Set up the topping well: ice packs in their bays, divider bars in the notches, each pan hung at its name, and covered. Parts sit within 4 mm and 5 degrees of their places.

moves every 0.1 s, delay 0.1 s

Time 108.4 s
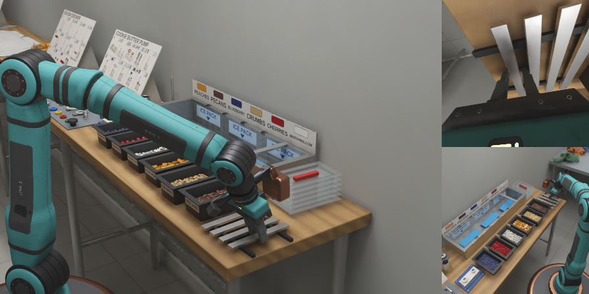C522 R522694568528594519441500581029

hold
hold
R499495500
R499489501
R499477503
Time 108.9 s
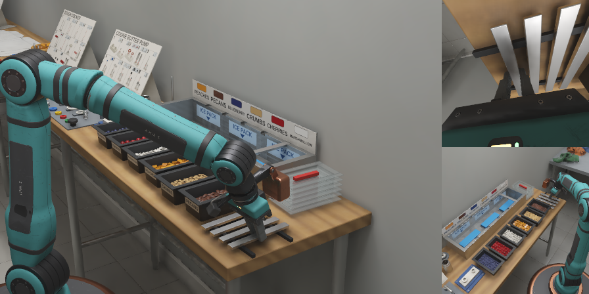C522 R522693568527594520441500581019

R499462508
R498452518
R497448531500501500500
R495455545
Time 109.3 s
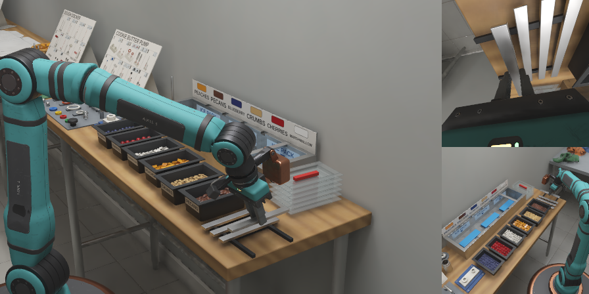C522 R521681571527594519441500581019

R495465555
R494475562
R494483566
R494490568
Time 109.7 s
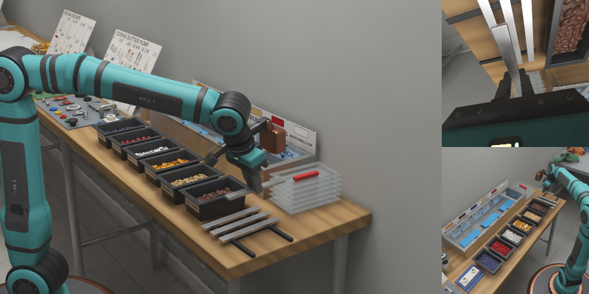C522 R520669592527594518442501582019

R493493569501501499500
R493495569
R493496569
R494496569
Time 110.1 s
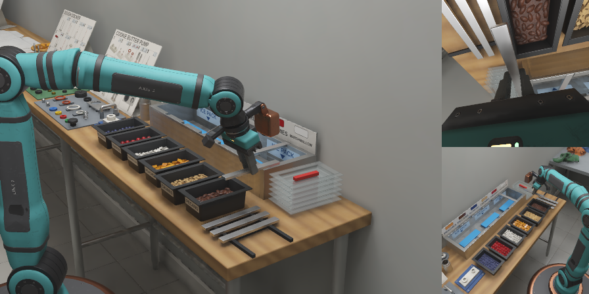C522 R518668616528594518443501582019

R494496568501501500500
R493496569
R493496569
R493496569
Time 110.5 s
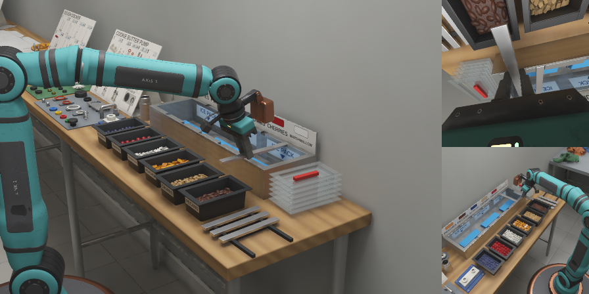C522 R516667636528594518444501583019

R494496569
R494497569
R494498569501500500500
R495501567
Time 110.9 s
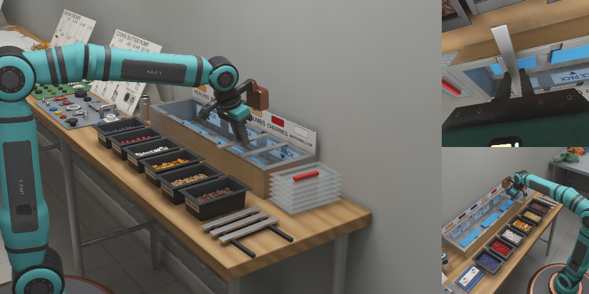C522 R514666660528594518444501583019

R497504563
R500508552501501500500
R502510537
R502508521
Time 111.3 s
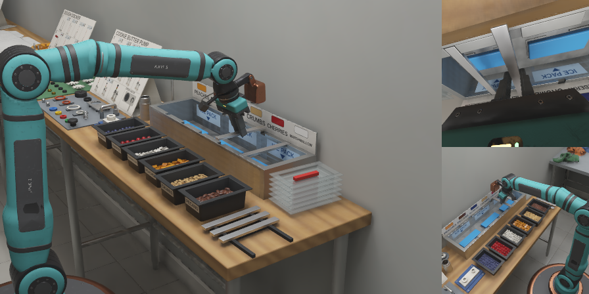C522 R514668680528594518444501583019

hold
hold
hold
hold
hold
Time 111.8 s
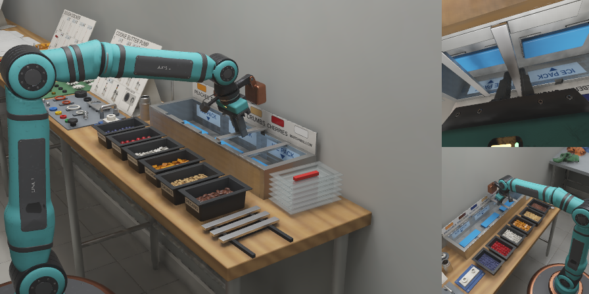C522 R515670684528594519445500583019

hold
R499498499
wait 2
R500502500
R502506501
R502509501
R501508501
R499505500
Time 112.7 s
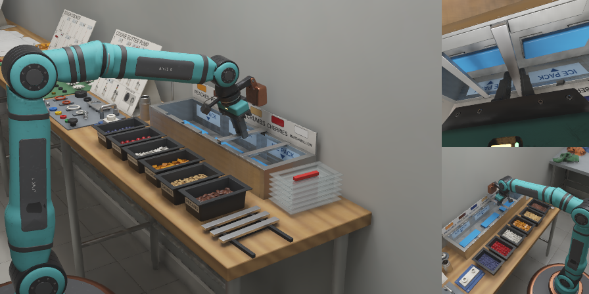C522 R515672684528594519445500583019

hold
hold
hold
hold
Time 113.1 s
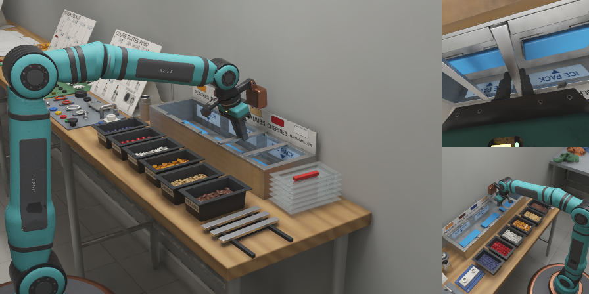C522 R515673684528594519445500583019

R499501500
R499504500500500500510
hold
hold
R499499499
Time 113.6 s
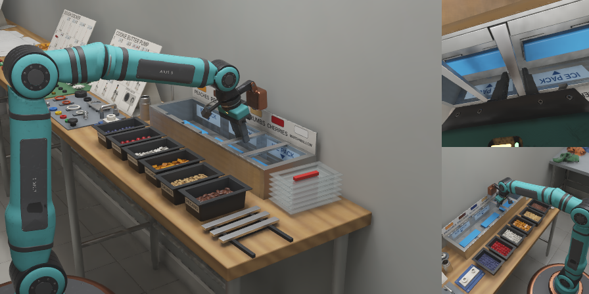C522 R515675684528594519445500583029

R499497499
R499492499
R499484498
R497474490
R496467479
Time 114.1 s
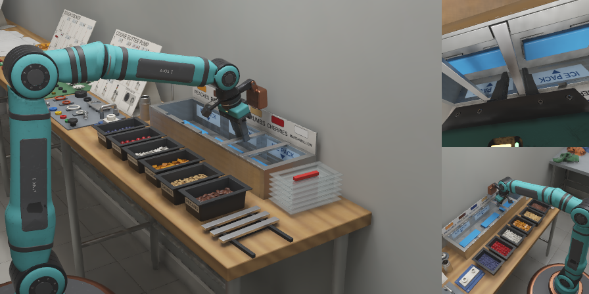C522 R516673684528594519445500583029

R495469462
R495478446500499500500
R496490436
R497499432
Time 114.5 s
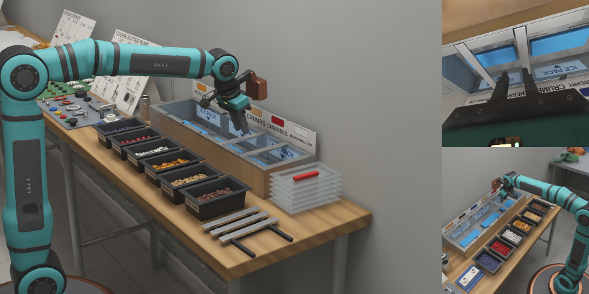C522 R515664673528594519444500583029

R498506432
R499511432500499500500
R500513431
R500514431
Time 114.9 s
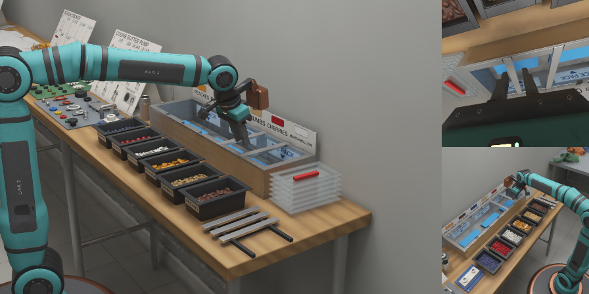C522 R514665650528594520443500583029

R500513431
R500513431
R501513431499499500500
R501514431
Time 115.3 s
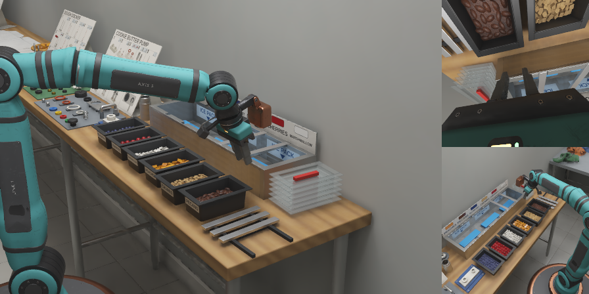C522 R515670627528594520443499582029

R501514431
R500514431
R500515431
R500517433499499499500
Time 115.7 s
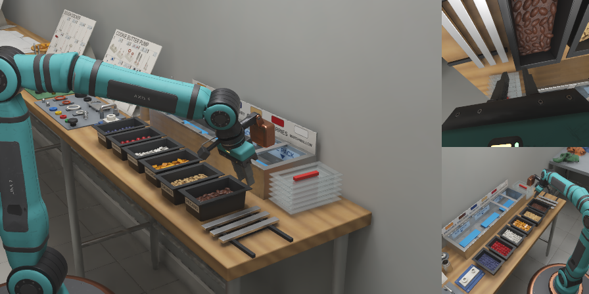C522 R515675604527594521442499581029

R501519436
R501520443
R501520458
R500517473
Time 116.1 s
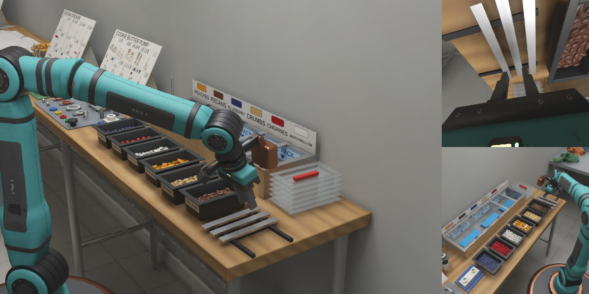C522 R516681582528594521441500581029

R499511487
hold
hold
hold
